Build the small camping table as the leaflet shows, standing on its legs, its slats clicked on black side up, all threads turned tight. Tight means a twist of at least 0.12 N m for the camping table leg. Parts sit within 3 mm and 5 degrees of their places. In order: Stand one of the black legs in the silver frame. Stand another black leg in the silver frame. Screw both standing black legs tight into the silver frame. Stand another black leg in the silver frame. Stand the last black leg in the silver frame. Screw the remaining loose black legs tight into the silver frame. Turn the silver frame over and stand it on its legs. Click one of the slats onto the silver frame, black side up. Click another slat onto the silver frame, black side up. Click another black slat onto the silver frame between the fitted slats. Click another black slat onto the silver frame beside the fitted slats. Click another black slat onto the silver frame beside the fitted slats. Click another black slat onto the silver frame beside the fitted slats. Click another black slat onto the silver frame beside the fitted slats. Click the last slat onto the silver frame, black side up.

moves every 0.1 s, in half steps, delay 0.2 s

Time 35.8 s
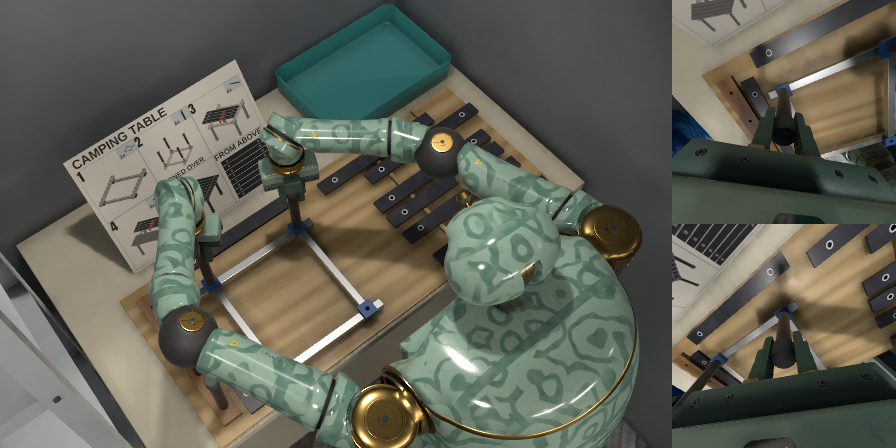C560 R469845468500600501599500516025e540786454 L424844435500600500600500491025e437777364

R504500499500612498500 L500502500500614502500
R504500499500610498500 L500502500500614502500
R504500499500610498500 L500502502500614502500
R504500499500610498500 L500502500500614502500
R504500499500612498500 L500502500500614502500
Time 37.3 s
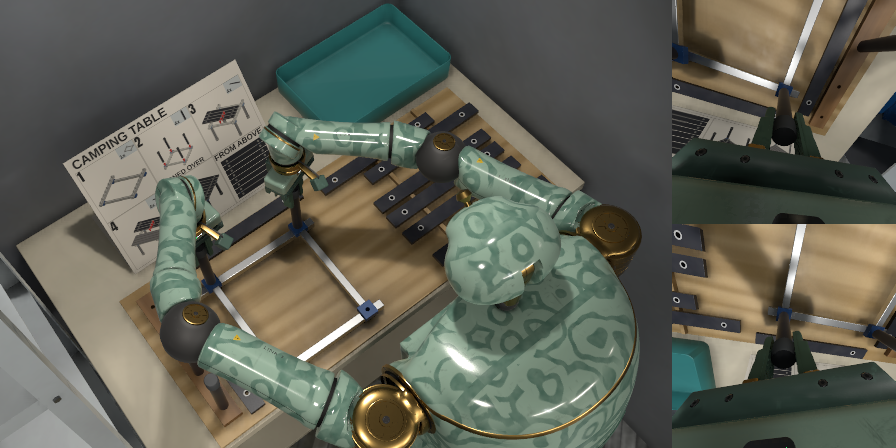C560 R469845468500600501451501413025e540790454 L424844435499600500427499431025e438774365

R500500498500498500500
hold
R502498500500492500500 L502498500500492500500
R502498500500454500500 L500498500500454500500
R500498500498412500500 L500498500500412502500
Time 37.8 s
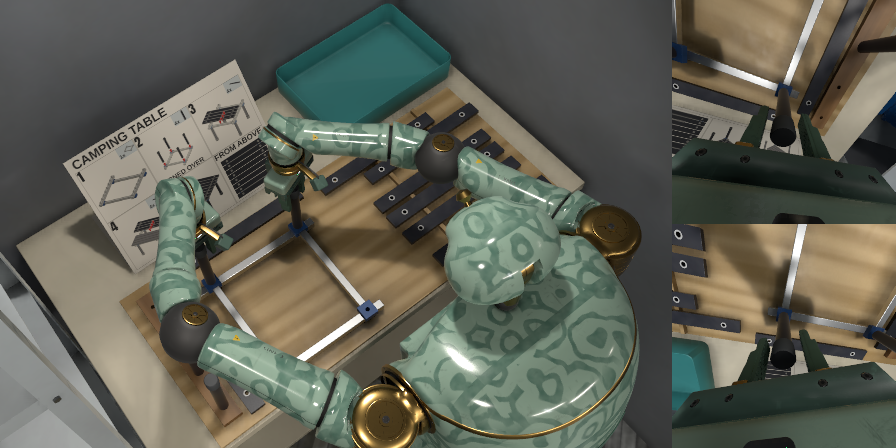C560 R469845468500600501452501412042e540790454 L424844435499600500428499431042e438774365

R500498500498390500500 L500500500500390502500
R502498498500386502500 L502500500500386500500
R502500498500386502500 L502498500502386500500
R502500500500386500500 L500498500500388500500e502496498
R500498498500386500500 L500498498500388500500
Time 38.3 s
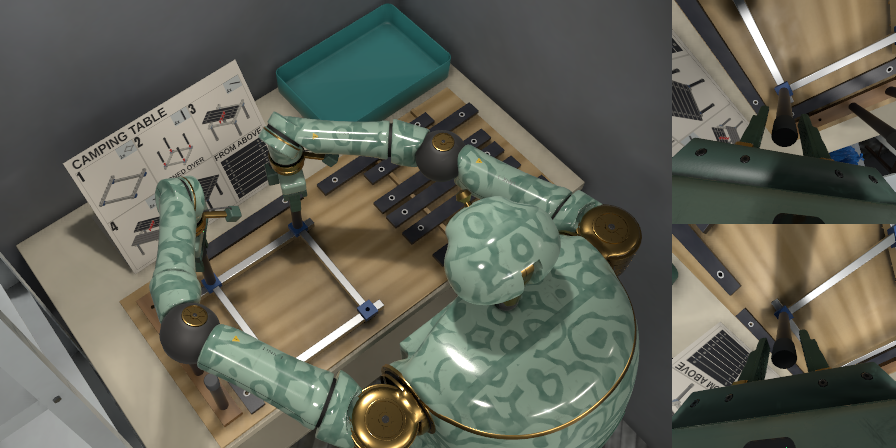C560 R469845468500600500534500406042e540789454 L424845435499600500505500400042e438775365

R500498498498388500500 L500498500500386500500
R500498500498388500500 L502500500500386502500
R500498500500386502500 L502500500500388502500
R502500500500386502500 L502498498500388500500
R502500500500388500500 L500498498502386500500
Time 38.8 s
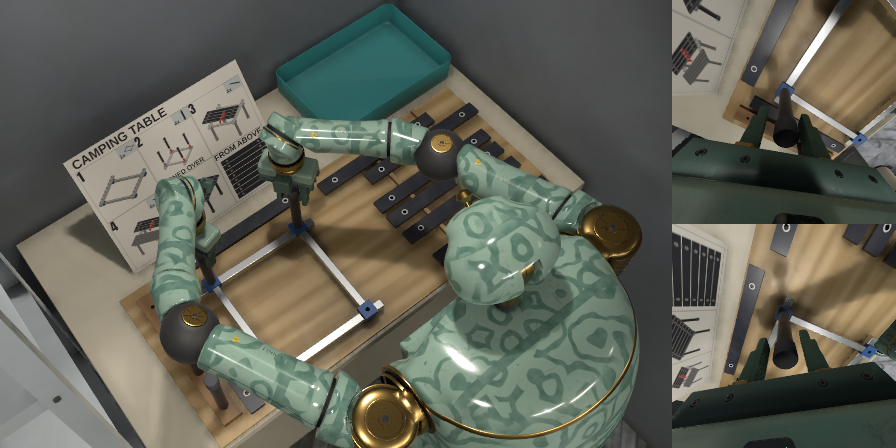C560 R469845468501600500598499482042e540787453 L424845435499600499589501454042e438775365

R500498500500388500500 L500498500500386502500
R500498498500386500500 L500500500500386500500
R502498500498386500500 L500498500500388500500
R500498500498386502500 L502498498500388500500
R500498500500388502500 L502498500500386502500
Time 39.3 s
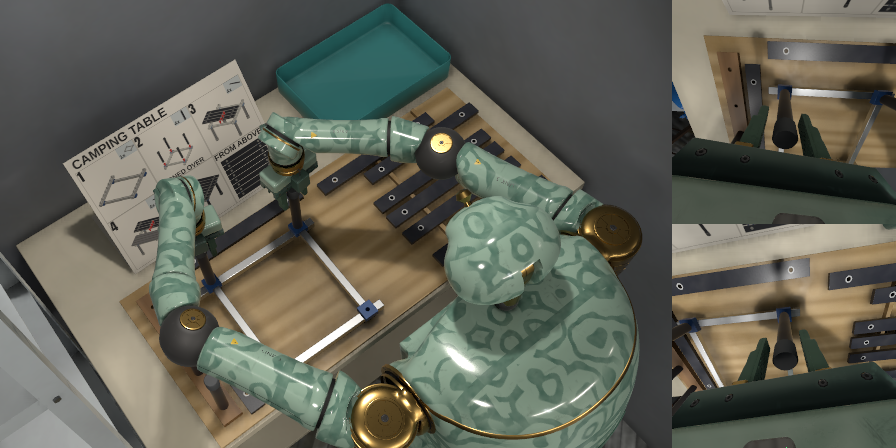C560 R469845468501600501572499569042e540786453 L424844435499600500590501544042e438777365

R502500500500388500500 L500500500500386502500
R502500500500386500500 L500500500500388500500
R500498498500386500500 L500500498500388500500
R500498498498386500500 L502498498500386500500
R500498500498388500500 L502498500500386500500
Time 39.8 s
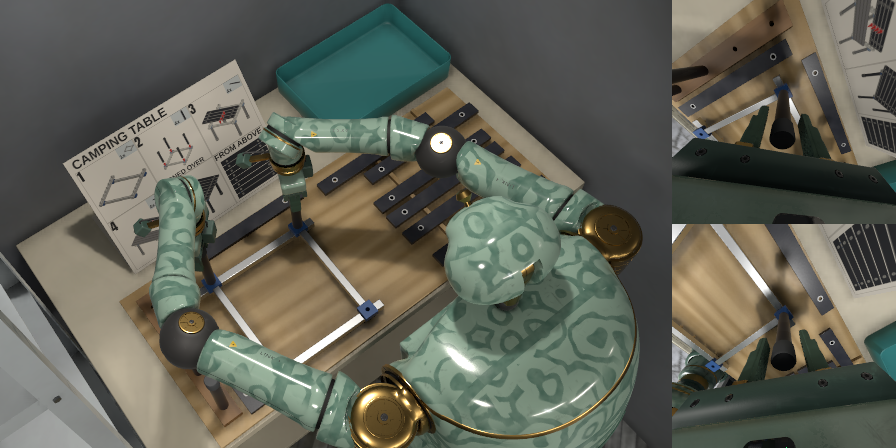C560 R469845468501600501476500597042e540785453 L424844435499600500507500600042e437779364

R502498500500388500500 L500498500500386500500
R502498500500394502500 L500500500500394502500
R502500498500432500500 L500498500500434502500
R502500500500474500500 L502498500500476500500
hold
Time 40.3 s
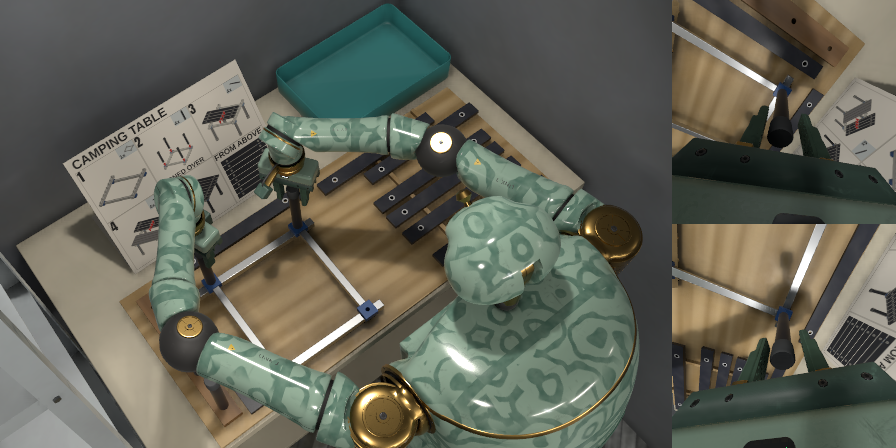C560 R469845468500600500403500524042e540784453 L424844435499600500414499552042e437781364

R500498500500502500476 L502500500500500500476
hold
hold
hold
hold
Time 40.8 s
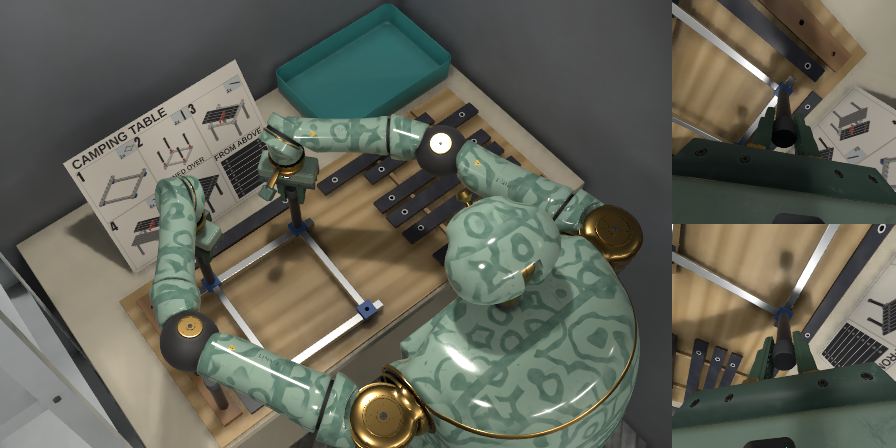C560 R469845468500600501402500520026e540784453 L424844436499600500412499548026e437781364

L500500498500500500490
R502500500498500500490
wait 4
R502500500500544498500 L500500498500546500500
R502500500500590498500e500508498 L500500498500590500500
R502500500500610500500 L500500498498610500500
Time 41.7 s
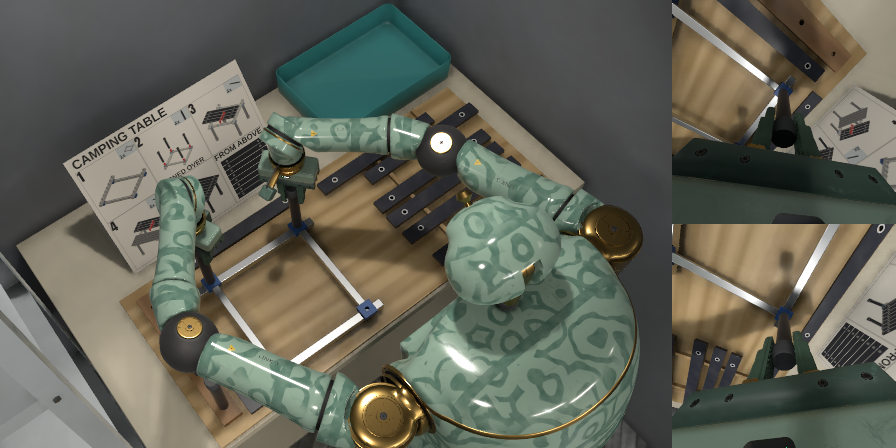C560 R469845468500600501402500520025e540784453 L424844435499600500412499548025e437781364

R502500498500610500500 L500500498498610500500
R502500498498610498500 L500500498498612500500
R502500498498610500500 L500500498498612500500
R504500497500610500500 L500500498498610500500
R502500498500612500500 L500500498498610500500
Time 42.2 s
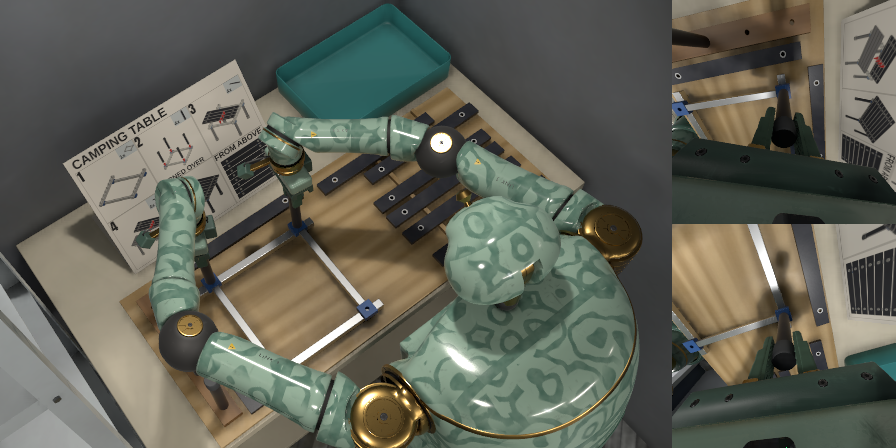C560 R469845468500600501457499590025e540785453 L424844436499600501486499599025e437779364

R502500498500612500500 L500500498498612500500
R502500498500610500500 L499500496498612500500
R502500498500610500500 L499500496498612500500
R502500498500610500500 L497500496498612502500
R501500496500610500500e498512502 L497500496498612502500
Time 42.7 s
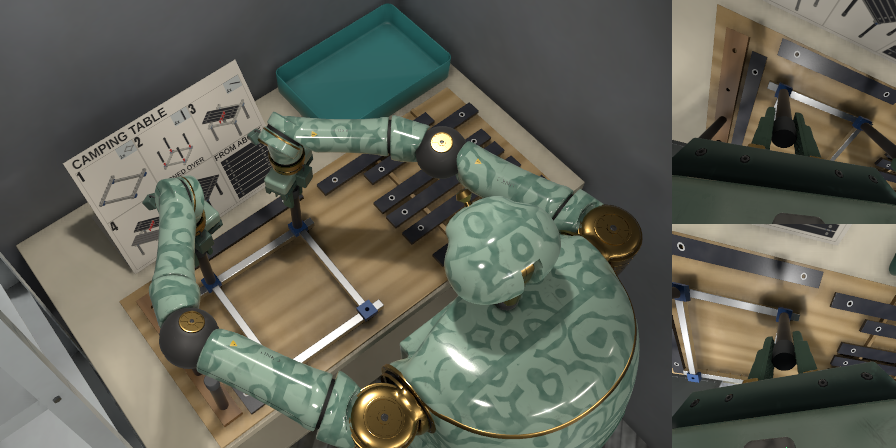C560 R469845468500600501554499584025e540786454 L424844436500600501577500564025e437778364

R501500496500610498500 L497500496498610502500
R500500498500612500500 L498500498500610502500
R500500498500610500500 L498500498500612500500
R500500498500610498500 L498500498500612500500
R500500498500610498500 L498500498500612500500
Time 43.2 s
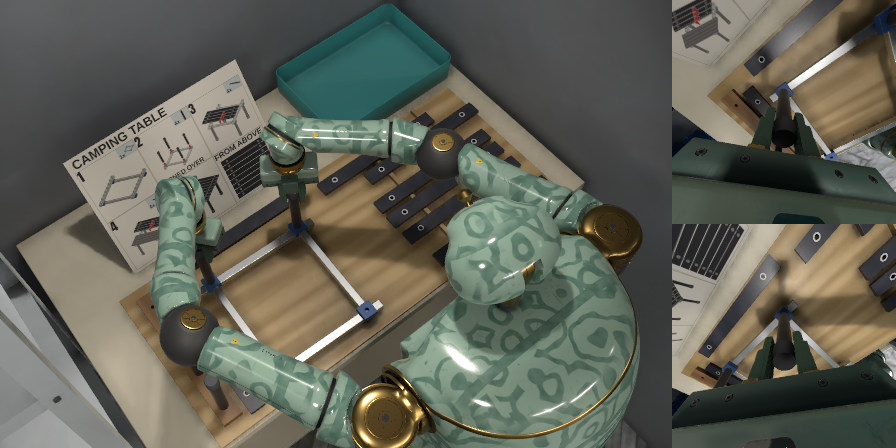C560 R469845468500600500600500497025e540788454 L424844435500600500595500468025e438777365

R502500498500610498500 L500500498500610500500
R501500496500612498500 L500500500500610500500
R502500498500612498500 L500500500500612500500
R502500498500612498500 L500500500500612500500
R502500498500610498500 L500500500500610500500
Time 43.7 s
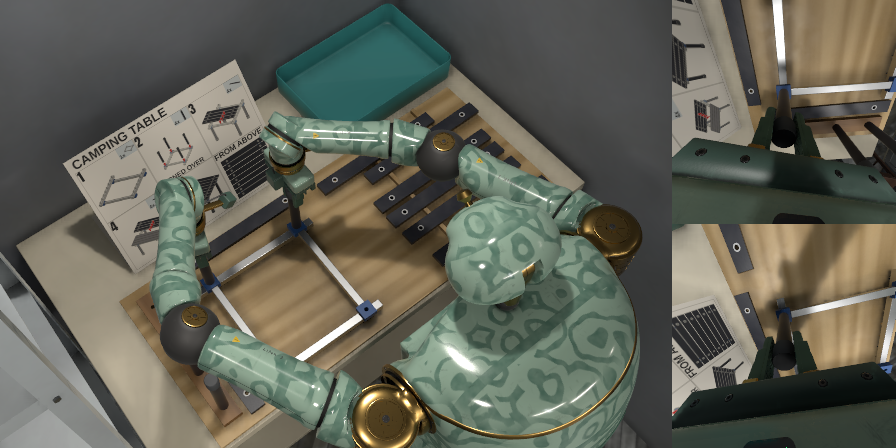C560 R469845468500600500551501414025e540789454 L424845435500600500523500403025e438776365

R502500498500604498500 L500500500500604500500
R502500498500566498500 L500500500500566500500
hold
L500500500500504500500
hold
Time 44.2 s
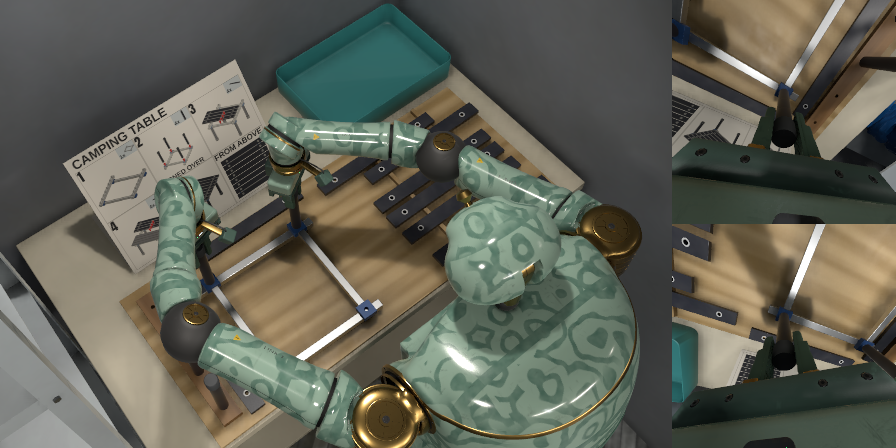C560 R469845468500600501465500406025e540790454 L424845435500600499439499421025e438775366

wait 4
R502502498
hold
hold
R502502498500500498517 L500500500500500500517
hold
R502500500
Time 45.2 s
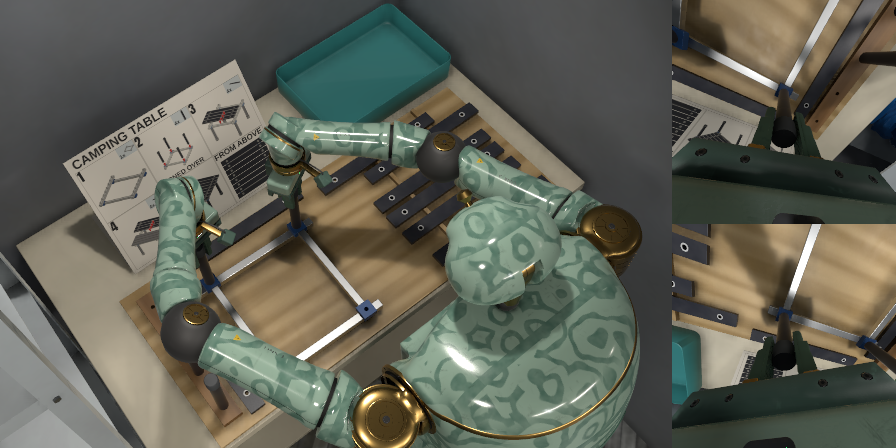C560 R469845468500600501464500407025e540790454 L424845435499600500437499422025e438775366

hold
R502498500500476500500 L502498500500474500500
R502498500500432500500 L502498500500430502500
R500498500498400500500 L500498500500400502500
R500498500498388500500 L500498500500388500500e502496500
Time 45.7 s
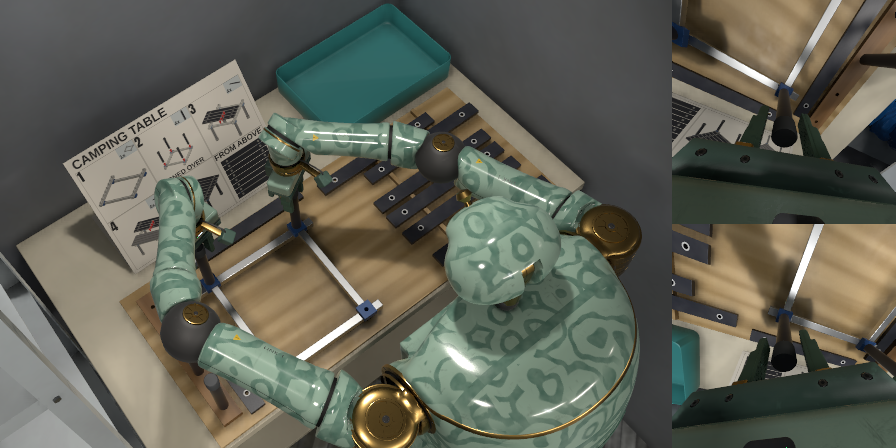C560 R469845468500600500465501406042e540790454 L424845435500600499439499421042e438775366

R500498500500386502500 L500500498502386500500
R500500500500386502500 L500498500502386500500
R500500500500386500500 L502498500500386500500
R500498498500386500500 L500498500500388500500
R500498500500386500500 L500500500500386500500
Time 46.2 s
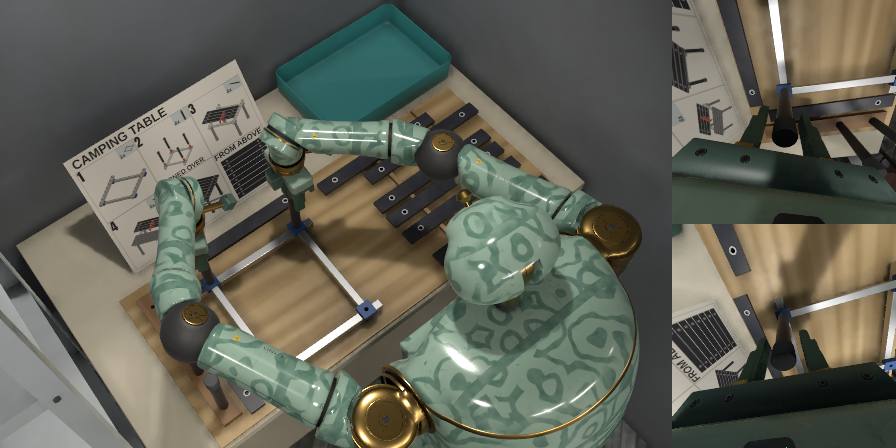C560 R469845468500600500563500423042e540788454 L424845435499600500537500407042e438775365

R500498500500388500500 L500500498500386500500
R500498500498388500500 L502498500500388502500
R502498500498386500500 L502498500500388502500
R500498498498386502500 L502500500500388500500
R500500500500386502500 L500500498500386500500
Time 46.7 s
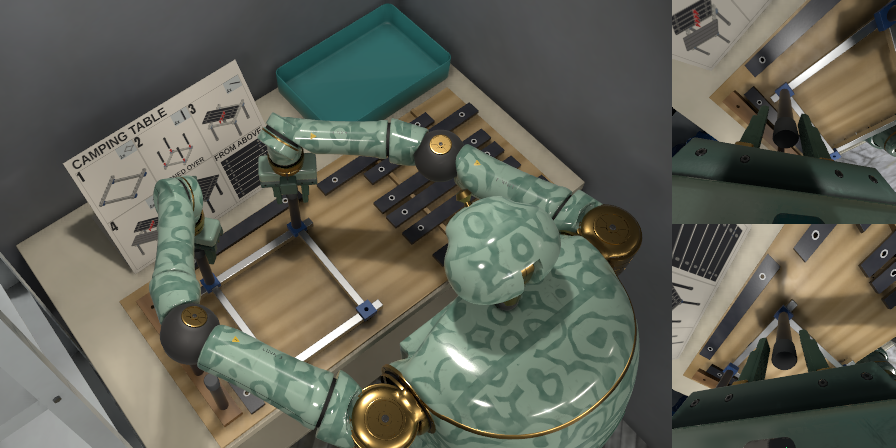C560 R469845468501600500599499516042e539787453 L424845436499600500599501486042e438776365

R500500500500388502500 L500498500500386500500
R500498500500388500500 L500498500500388500500
R500498500500388500500 L500498500500388502500
R500498498500386500500 L500500498500386502500
R500498500500386500500 L502500498500386500500
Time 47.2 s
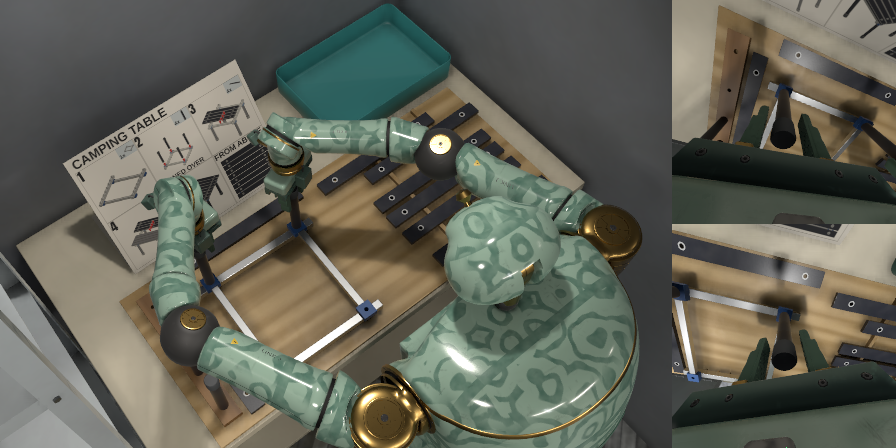C560 R469845468500600500536499593042e539786453 L424845436500600500562501578042e438778365

R500498500498386500500 L500500500500386500500
R500500500498386500500 L500498500500386500500
R500500500500386502500 L500498500500386500500
R500498498500388502500 L500498500500388502500
R502498500500388500500 L502500500500386502500
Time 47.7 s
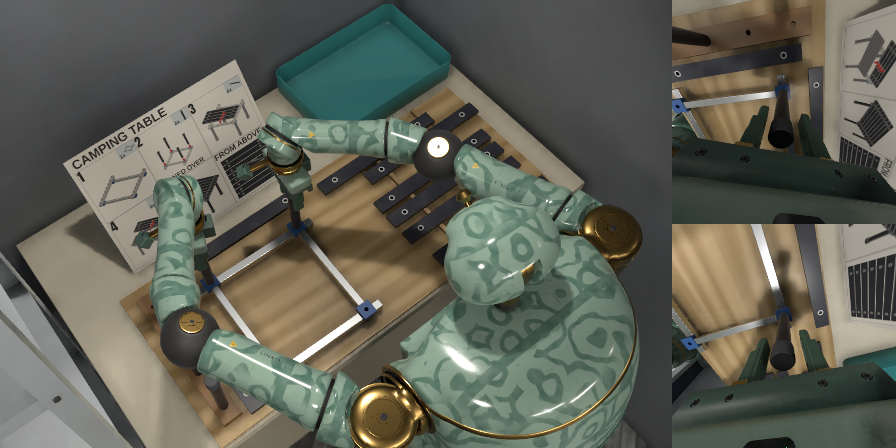C560 R468845468501600500445500584042e538785452 L423845436499600500473500596042e437780365

R502498500500412500500 L502498500500412500500
R500498500500456500500 L500498498500456500500
hold
R502500498
R502500498500500500476 L502500500500500500476
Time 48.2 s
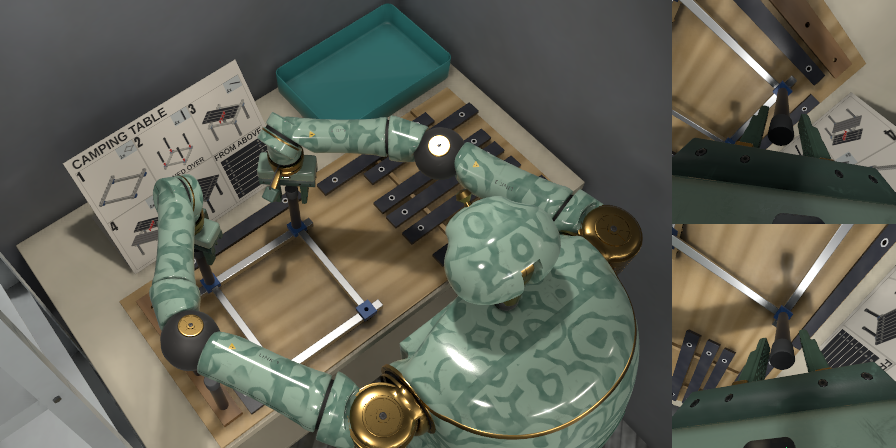C560 R468845468500600501400500509042e539784452 L423845436499600499408500538042e437781365

hold
hold
hold
hold
L500498498500502500490
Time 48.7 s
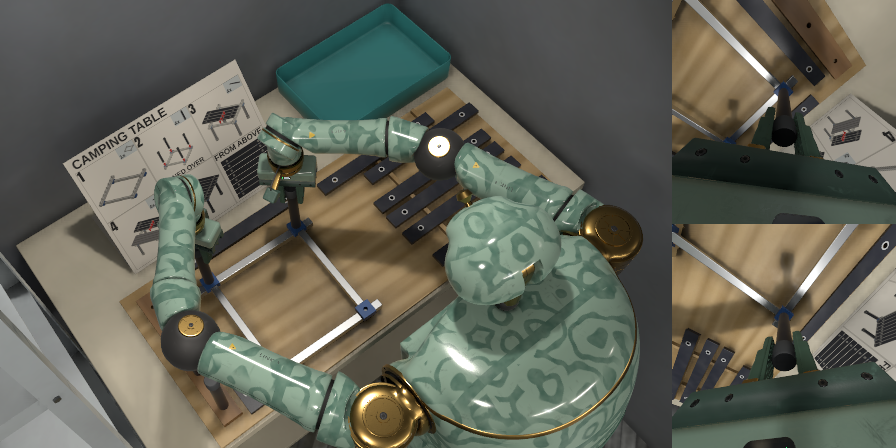C560 R468845468500600501400500507025e539784452 L424845436499600500407499536025e437781365

R500498500500500500490
hold
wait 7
R502498500498546498500 L500500500500544498500
R502498500498590498500 L500500500500590498500
R504498499500610500500 L502500498500608500500
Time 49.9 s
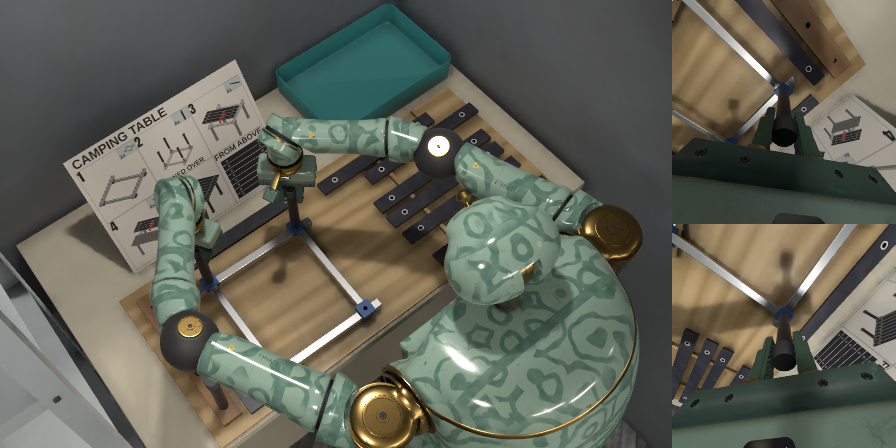C560 R468845468500600501400500507025e539784452 L423845436499600500407499537025e437781364

R504498499500610500500e501508508 L502500498500610500500
R504498499498610500500 L500500498498610500500
R502498500498612500500 L500500498498610500500
R502498500500612500500 L500500498498612500500
R502498500500610500500 L500500498498610500500
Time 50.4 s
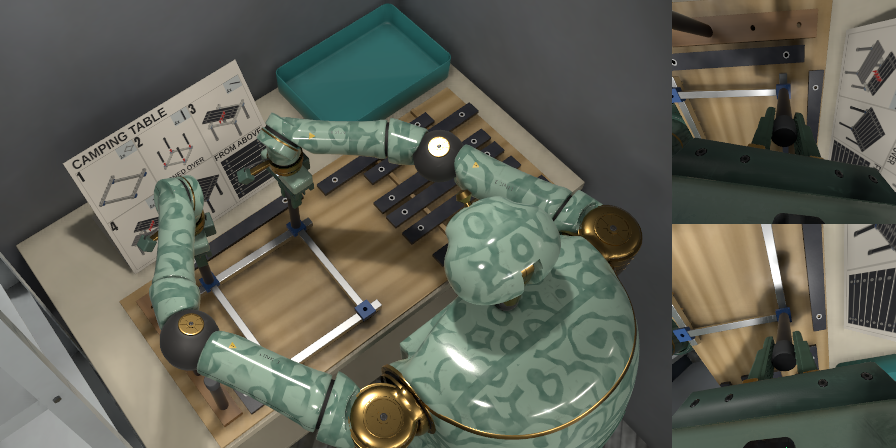C560 R468845468500600501446499584025e539786452 L424845436499600500473499596025e437780365

R502498500500610500500 L500500498498610500500
R502498498500610500500 L500500498498610500500
R502498498500610500500 L500500498498610500500
R502498498500610500500 L502500498498610500500
R502498498500610500500 L502500498498612500500
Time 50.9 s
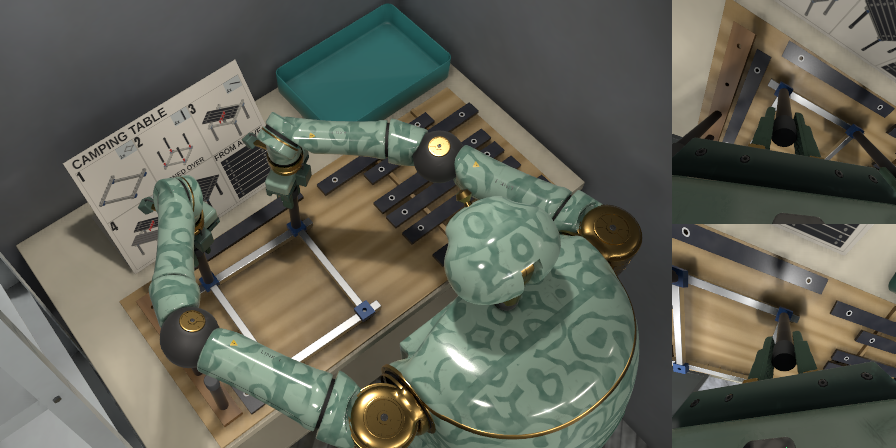C560 R468845468500600501534499594025e539787452 L423845436499600501561500580025e437778365

R502498498500610500500 L502500498498610500500
R500498498500610500500 L502500498498610500500
R500498498500610500500 L502500498498610502500
R500498498500610500500 L502500500500612500500
R500498498500610498500 L502500500500610500500
